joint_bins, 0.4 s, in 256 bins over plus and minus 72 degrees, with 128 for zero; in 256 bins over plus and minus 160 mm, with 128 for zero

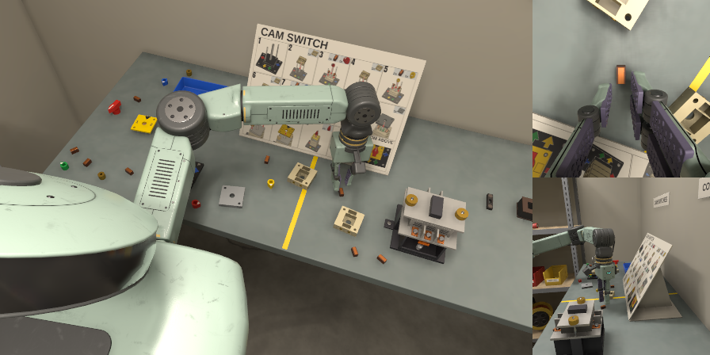R joints -8 102 90 87 75 91 86, 668 -335 43, -5 -1 -100, -26 97 0, 20. Torso joints 580. Base. Camera 24 -224 885, 59 7 -80, 16 -99 2

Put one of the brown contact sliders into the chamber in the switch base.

128 126 130 129 130 126 127 42 128 128 128 128
